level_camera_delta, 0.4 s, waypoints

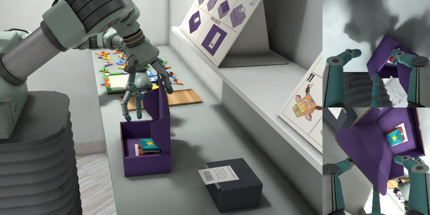R -7 401 945, 41 91 6, -59 21 78, 93, tips 0 -54 146, 47 27 147, -47 27 147. L -68 557 1059, 5 92 -39, 93 -19 -31, 80, tips 0 48 147, 41 -24 147, -41 -25 147. Base. Camera 1386, 0 44 90, 100 -1 0

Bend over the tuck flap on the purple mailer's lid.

R497479499497500520501t500500500i500500500m499500500 L499511501503500499497t500500500i500500500m508497501 B500500500
